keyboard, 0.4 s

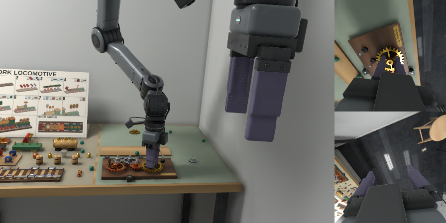R 103 100 356, 0 100 0, 2 0 -100, 94. L -18 473 986, 0 100 0, -32 0 -95, 27. Base. Camera 514, 2 28 96, 100 -7 0

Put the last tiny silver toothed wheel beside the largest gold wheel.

L> r9
